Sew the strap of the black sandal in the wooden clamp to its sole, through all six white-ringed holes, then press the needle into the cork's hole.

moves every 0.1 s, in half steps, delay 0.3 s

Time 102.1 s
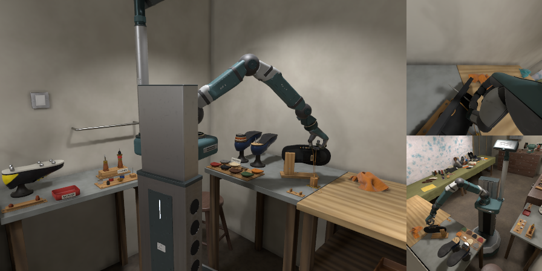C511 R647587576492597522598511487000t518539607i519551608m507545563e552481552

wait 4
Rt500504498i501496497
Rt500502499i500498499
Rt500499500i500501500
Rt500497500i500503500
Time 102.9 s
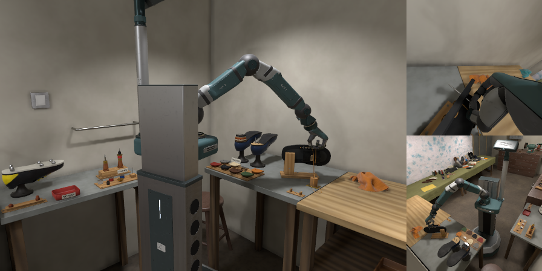C511 R647587577493597523599511486000t518539607i519551608m507545563e552481552

Rt500495500i499505500
Rt500493501i499510500m500499504
Rt500496500i499508500m500498507
Rm499499508
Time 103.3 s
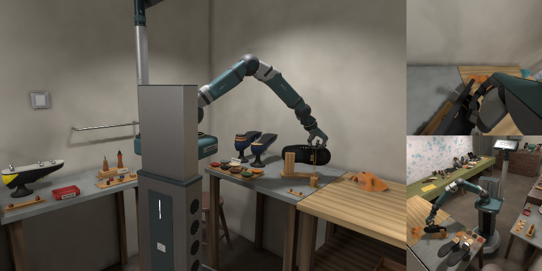C511 R647586577493597523599511486000t518536607i519554608m507545563e552481552

Rm499500506
R500486500m500501504
R500468500m500500502
R502458504499500502500m500500502
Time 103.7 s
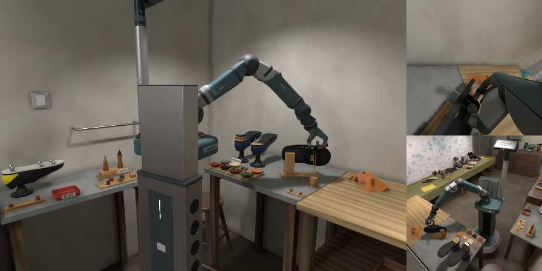C511 R647586577493597523599511486005t518532607i518562608m506543571e552481552

R502462511498498506500
R505474525497496512500
R508490539496494521500
R513498551494492527500
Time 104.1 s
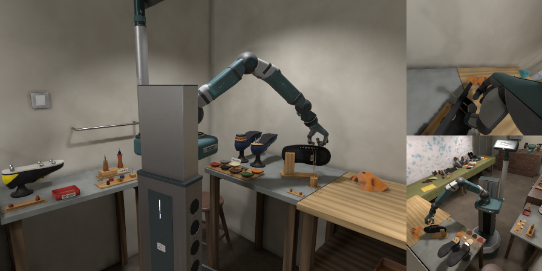C511 R647579578491597522598512487005t518532607i518562608m506543574e550478552

R514502556493490529500
R511508550494492525500
R506516535496494517500
R501528520498498511500
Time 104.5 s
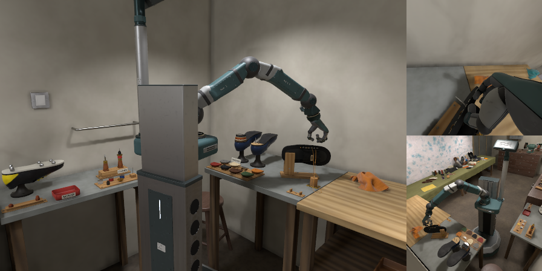C511 R648578587473595517595529491005t518532607i518562608m506543574e555486557

R500540507
R500540500500500500500
R500532496
R499518494
